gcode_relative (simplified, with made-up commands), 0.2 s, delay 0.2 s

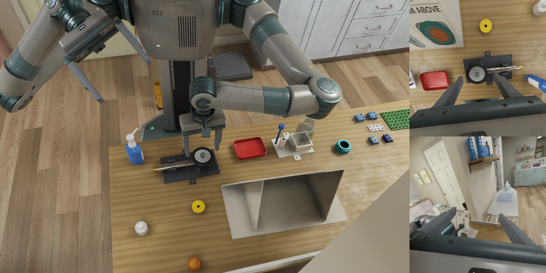R 555 -82 452, 73 64 -25, 54 -76 -36, 128. L 500 103 96, 0 1 -100, 27 -96 -1, 89. Camera 1078 101 933, -60 1 -80, -1 100 2

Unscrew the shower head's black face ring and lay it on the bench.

T1 G91 G1 X0.0 Y0.1 Z0.0
T2 G91 G1 X0.6 Y1.9 Z-7.9 A-0.5 B0.0 C0.0 S89.0
